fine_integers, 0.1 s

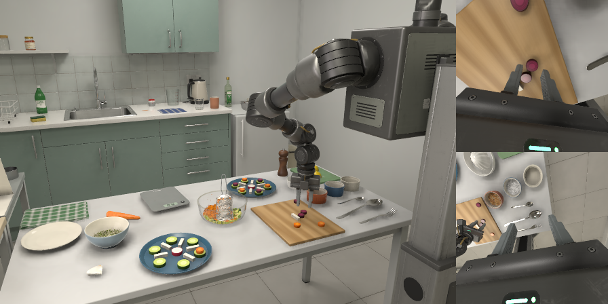R 500 -259 372, 0 0 -100, -3 -100 0, 60. L 415 88 56, 0 0 -100, -66 -75 0, 35. Base. Camera -655 866 665, 88 -37 -29, -39 -92 -1
49967,-25911,37188,31403,-481,1,6027,41456,8846,5581,-29424,10999,53,3503,0,0,0

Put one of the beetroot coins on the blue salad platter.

49991,-25928,37177,31403,-480,-3,6027,41600,8797,3185,-29426,10991,18,3103,0,2,3
